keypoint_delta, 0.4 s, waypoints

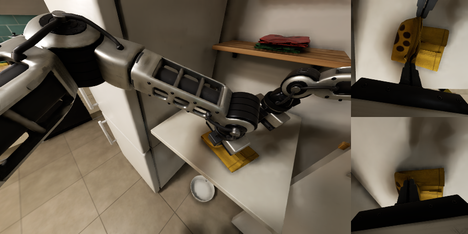R 273 321 322, -14 96 25, 47 28 -84, 4. L 151 320 254, 17 90 41, 47 29 -83, 3. Base. Camera 1267, 0 65 76, 100 0 0

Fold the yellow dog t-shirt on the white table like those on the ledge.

R515520476496498503491497511 L511519478502502498498499505 B501500500
